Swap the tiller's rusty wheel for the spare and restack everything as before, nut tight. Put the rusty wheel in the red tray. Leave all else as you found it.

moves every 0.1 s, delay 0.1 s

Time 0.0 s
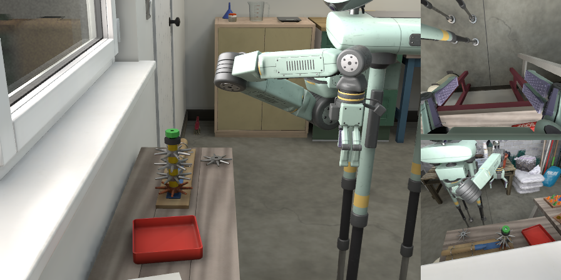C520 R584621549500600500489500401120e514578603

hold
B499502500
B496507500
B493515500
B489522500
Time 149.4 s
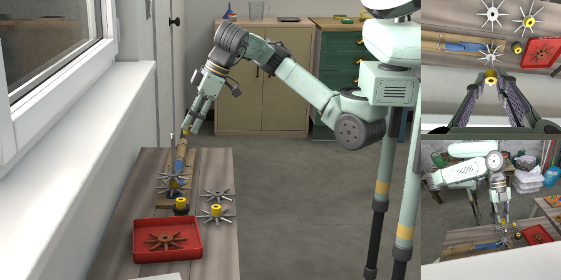C520 R484603568457590496509500400023e547577649

R478494498
R486504499
R494508500
R499507500
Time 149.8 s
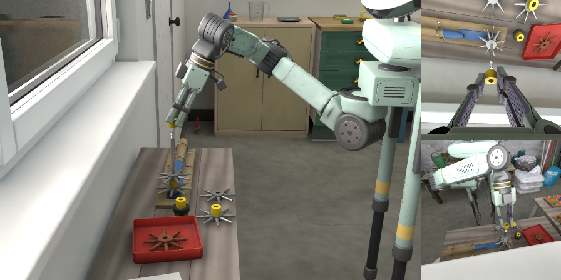C520 R476600567457590496509500400023e544575644

R500505500
hold
R500501500
hold
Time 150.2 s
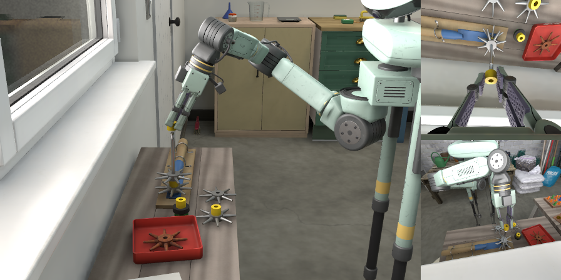C520 R475602567457590496509500400023e544576644

hold
R500501500
R500503500
R500505500
R500505500
R501505499
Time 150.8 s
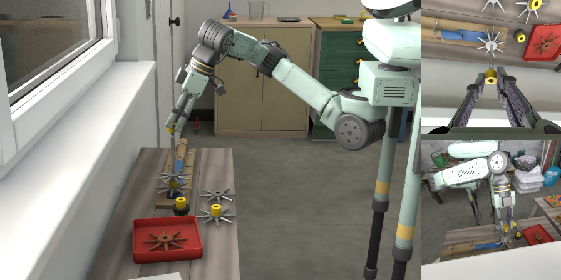C520 R475603567457590496509500400023e544577645

R501505499
R500505500
R499505501
R500505501
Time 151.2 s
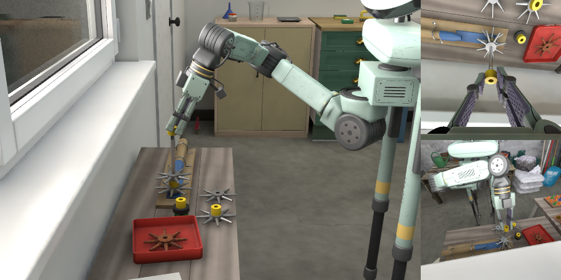C520 R476605567456590496509500400023e544578645

R500505500
R500505500
R500505500e498506502
R500505500
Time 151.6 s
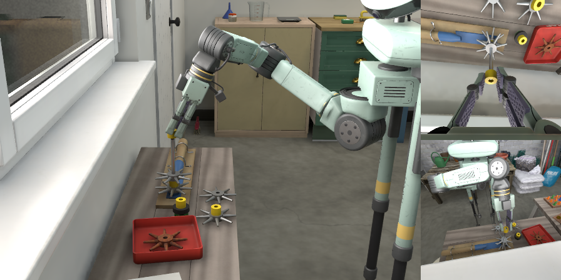C520 R476608567457590496509500400023e543579646

R500505500
R500504500
R500502500
hold
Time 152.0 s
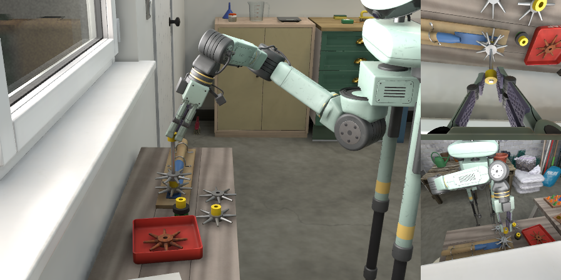C520 R476610567457590496509500400023e543580646

hold
R500506500
R500514500
R500524500
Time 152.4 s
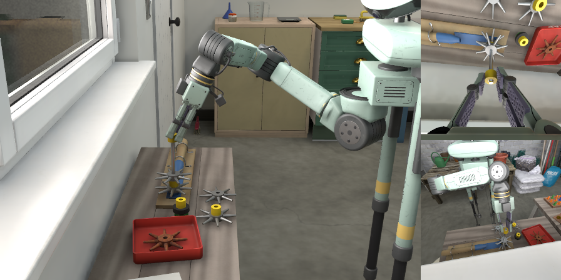C520 R476611567457590496509500400023e543581646

R500531500
R500534500
R500533500
R500528500
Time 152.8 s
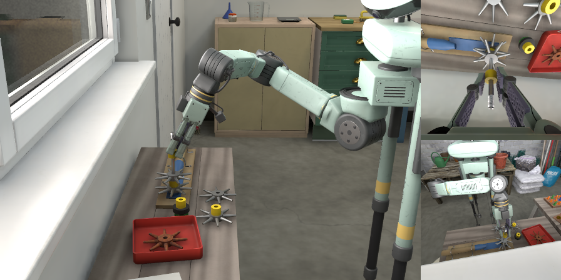C520 R476623567457590496509500400023e542586649

R500521500
R500513500
R500507500
hold
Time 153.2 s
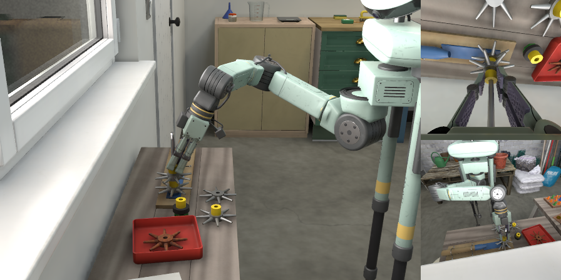C520 R475633567457590496509500400023e541590650

hold
hold
R500500500500500500513
hold
hold
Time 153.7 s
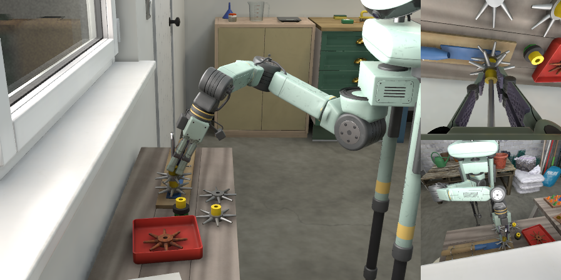C520 R475634567457590496509500400023e541590650

hold
hold
hold
R502498500
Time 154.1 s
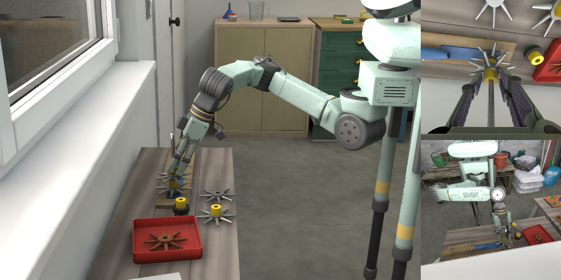C520 R475634567457590496509500400036e541590650

R505496500
R510493501
R515489502
R524489502500500498500
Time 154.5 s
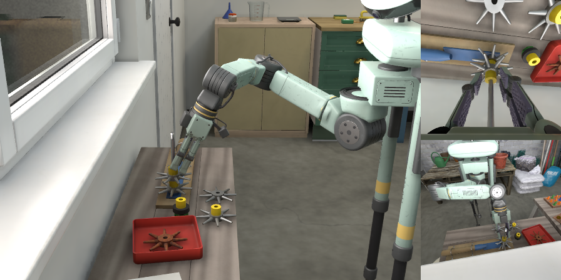C520 R479631567456590496509500400036e542589651

R535495502500500495500
R545505503501501491500
R550516503501501487500
R551526503502500484477
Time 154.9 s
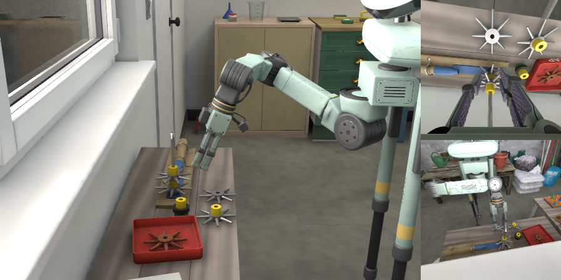C520 R495631568465594497508500400036e547587654

R547531502502500484500
R538530501501501486500
R526526501500501490500
R514520501500500495500
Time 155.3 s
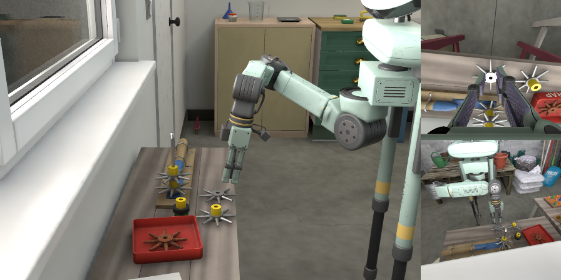C520 R512642569483599499508500400021e547591656

R506513500
R501506500500500499500
R500503500
R500502500
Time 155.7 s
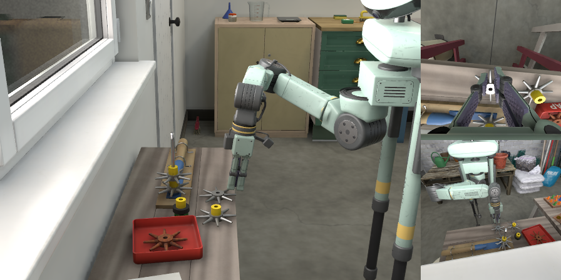C520 R516648569488599499507499400013e547594657

hold
hold
hold
R500505500500499500500
R500510500
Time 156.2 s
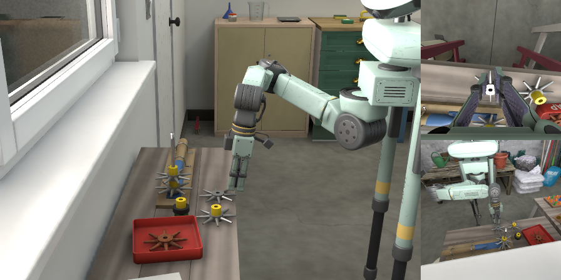C520 R516649569488599499507499400013e547594657

R500512501
R500511500
R500507500
R500504500
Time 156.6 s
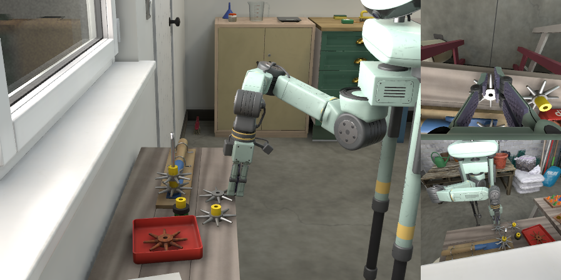C520 R516653569488599498508499400013e547596657

hold
hold
hold
R500500500501499500487
hold
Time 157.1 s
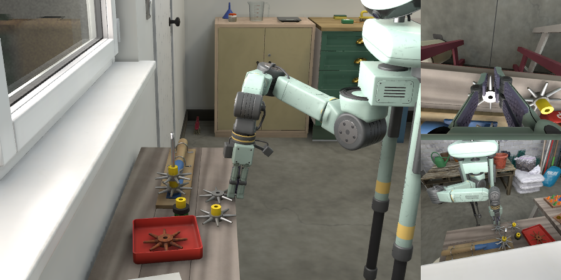C520 R516654569488599498508499400013e546597657

R500500500500500500500
hold
hold
hold
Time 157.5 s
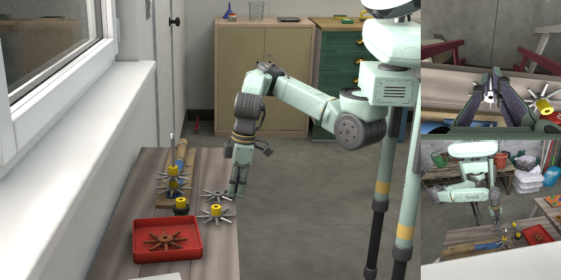C520 R516654569488599499509500400006e546596657

hold
hold
R500496500
R500489500
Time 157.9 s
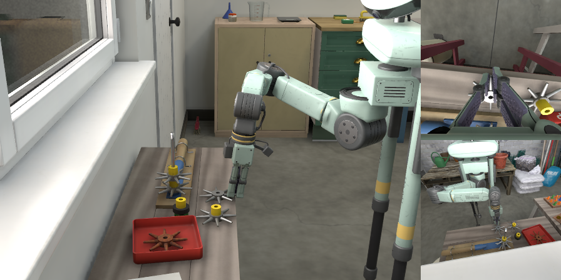C520 R516654569488599499509500400006e546596657

R500478500
R499467500
R498458500
R496451500500501500500
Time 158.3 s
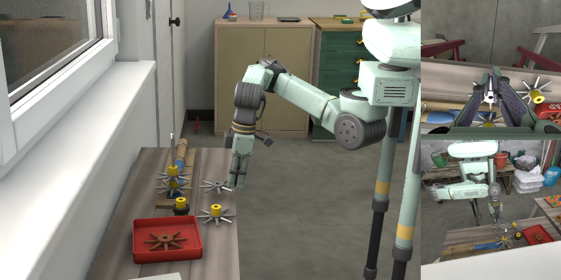C520 R516645569488599499509500400006e547592657

R494447499
R491446498500501500500
R487449497500502500500
R481449497500503500500
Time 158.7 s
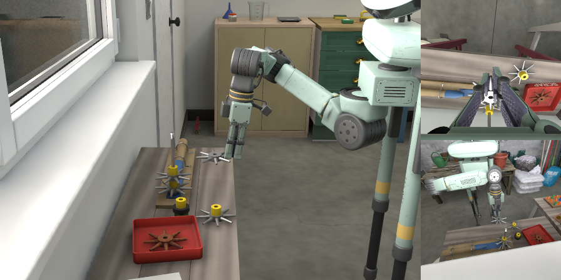C520 R513623569488599499508500400006e548583653

R474454497500503500500
R466461496500504500500
R460473495501505501500
R458488496501504501500
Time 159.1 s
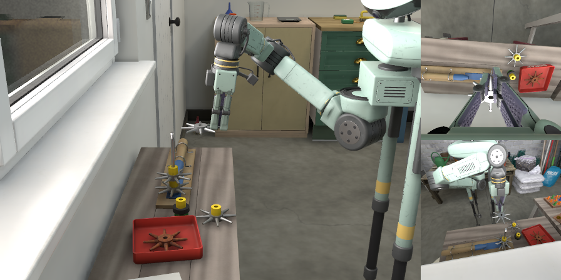C520 R502602568489599499503499400006e545574644

R464499497500503501500
R474506499
R486509500500501502500
R494509500
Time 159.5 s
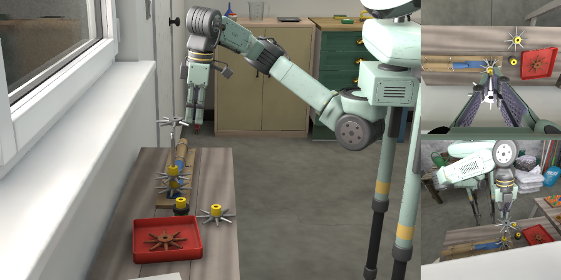C520 R488599566489599500498500400006e540573636

R498507500
R500505500
hold
hold
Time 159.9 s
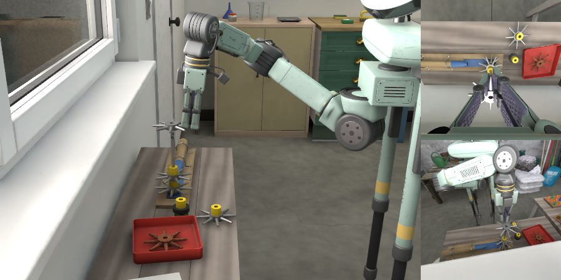C520 R485603567488599500497500400006e539575637

hold
R500501500
R500503500
R500505500
R500505500
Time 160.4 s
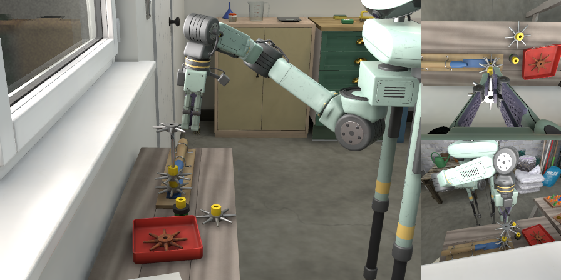C520 R485604567488599500498500400006e539575637

R500505500
R500505500
R500505500
R500505500
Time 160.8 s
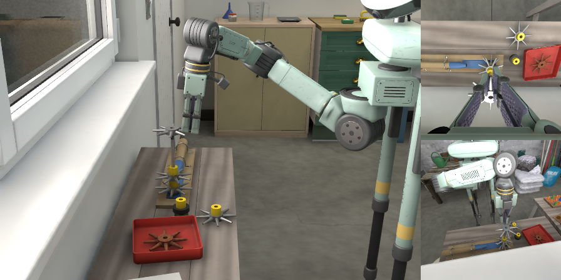C520 R485606566488599500498500400006e539576638

R500505500
R500504500
R500504500
R500505500
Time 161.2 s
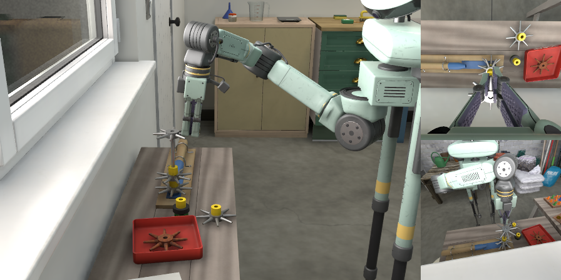C520 R485609566488599500497500400006e539577639

R500505500
R500504500
R500503500
hold
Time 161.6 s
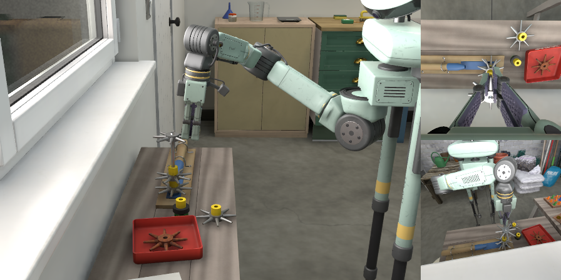C520 R485611566488599500497500400006e539578639

hold
hold
R500505500
R500512500
R500520501
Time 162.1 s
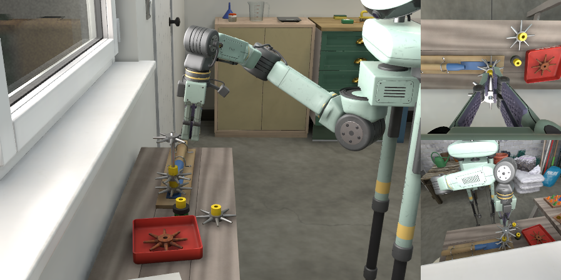C520 R485611566488599500497500400006e539579639

R500525501
R500528500
R501527500
R500522500
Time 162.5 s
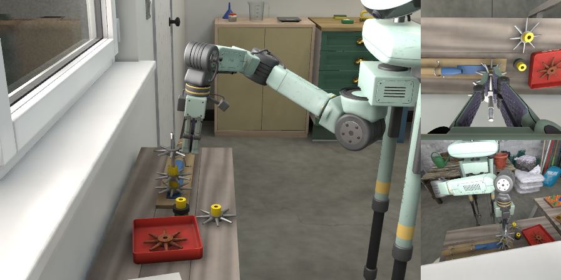C520 R485622567488599500497500400006e538583642

R500515500
R500509500
R500504500
hold
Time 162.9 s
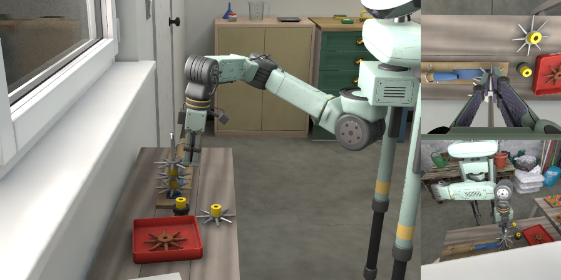C520 R486630567488599500498500400006e537587643

hold
hold
R500500500500500500510
R500500500500500500507
hold
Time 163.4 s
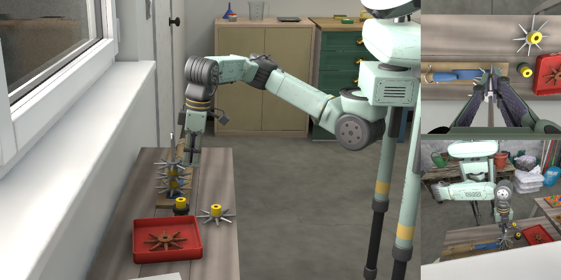C520 R486630567488599500497500400007e537587643

hold
R500499500
R500494500
R501489499
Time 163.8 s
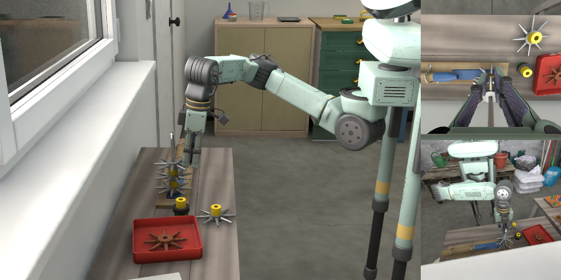C520 R486630567488599500497500400013e537587643

R504489493500499499500
R508493486500498498523
R515500475500497497500
R520507467500497496500
